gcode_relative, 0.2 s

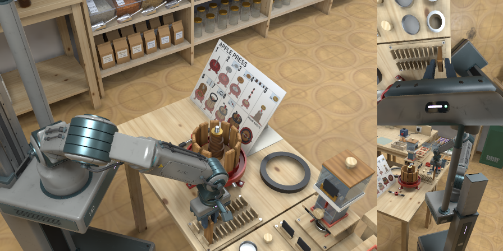R 535 -15 905, 0 0 -100, -68 -73 0, 24. Base. Camera 647 -653 1936, -19 69 -70, 97 26 0

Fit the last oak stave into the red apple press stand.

G91 G1 X-0.1 Y-0.2 Z0.5 A0.0 B0.0 C0.0 S0.0
